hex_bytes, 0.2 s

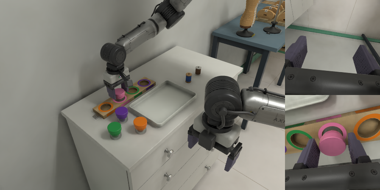R -128 563 768, 0 100 0, -72 0 -70, 58. L 152 476 375, 0 100 0, 72 0 -69, 94. Base. Camera 618, -3 61 79, 100 5 0

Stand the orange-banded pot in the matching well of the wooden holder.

8117FD75A800800800615800800800800800800000800800800
